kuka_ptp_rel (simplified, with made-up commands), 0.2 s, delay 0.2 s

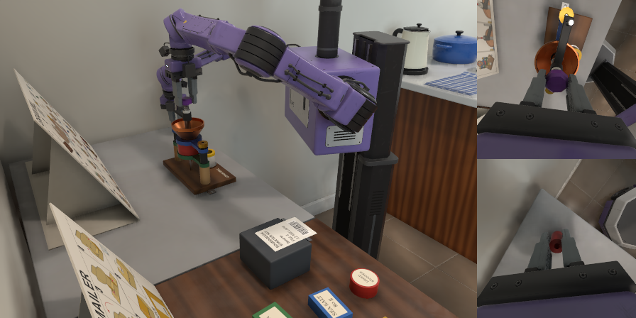R joints 109 63 60 95 -58 -101 -7, 509 -395 37, -6 -16 -98, -93 37 -1, 22. L joints 125 14 77 83 -21 -110 -144, 472 -8 251, 0 -1 -100, -91 -42 0, 37. Torso joints 646. Base. Camera 489 1142 613, -13 -89 -44, -99 16 -2

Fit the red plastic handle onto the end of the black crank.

R: PTP_REL {A1 4.35, A2 -0.96, A3 -0.12, A4 0.31, A5 5.23, A6 -5.06, A7 2.75}
R: GRIP(0.0)
L: PTP_REL {A1 1.44, A2 -0.59, A3 0.20, A4 -1.95, A5 2.55, A6 -2.22, A7 0.14}
L: GRIP(48.7)
